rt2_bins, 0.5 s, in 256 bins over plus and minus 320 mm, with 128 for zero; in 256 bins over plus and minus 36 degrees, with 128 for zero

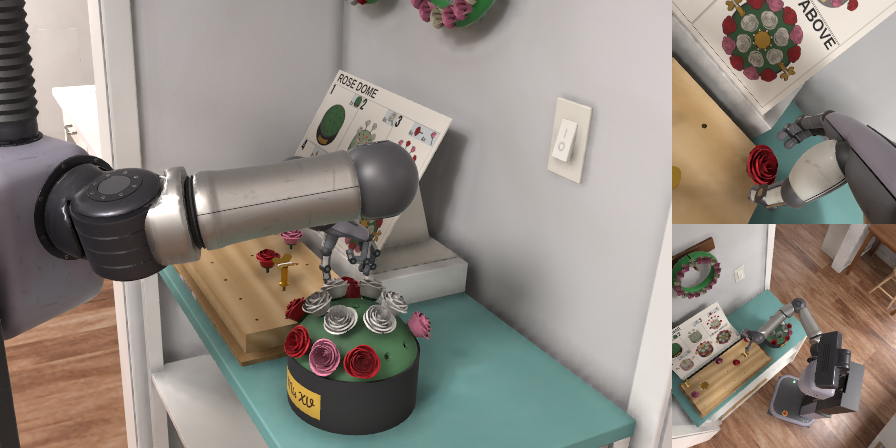R 516 -167 938, 0 0 -100, 87 -50 0, 55, tips 13 5 104, 20 73 105, 6 73 105, -8 34 55. Base. Camera -461 -766 1503, 78 50 -39, 55 -84 3

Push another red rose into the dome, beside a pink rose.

0 128 128 124 128 128 128 131 128 131 128 128 125 128 128 125 128 128 128 128 128 128 128
